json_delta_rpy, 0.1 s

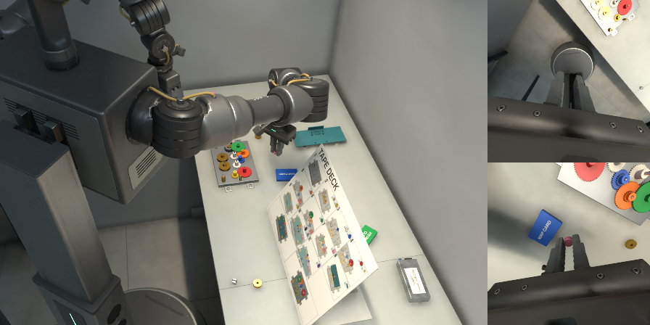R 562 -283 84, 0 0 -100, 22 98 0, 14. L 371 5 314, 0 0 -100, -34 -94 0, 19. Base. Camera -530 -716 1231, 62 32 -72, 46 -89 1

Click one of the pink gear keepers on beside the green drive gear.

{"right": {"position": {"x": 1.0, "y": 27.1, "z": -1.1}, "rotation": {"roll": 0.2, "pitch": -0.1, "yaw": 0.9}, "grip": 0.00}}
